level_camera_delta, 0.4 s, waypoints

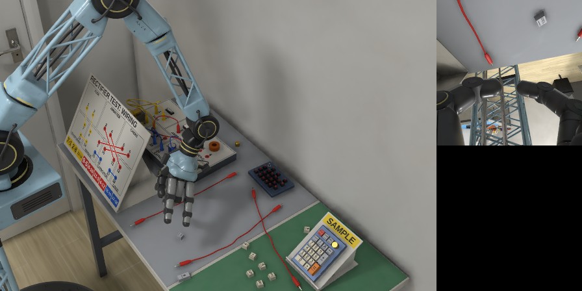R -162 1242 1181, -44 84 -30, 38 -13 -92, 19, tips 0 -22 158, 30 125 157, 0 20 160, -30 122 159. Base. Camera 1358, 0 65 76, 100 -1 0

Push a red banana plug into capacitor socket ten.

R432567502496496506501t500500500i500500500m500500500r500503497 B500500500
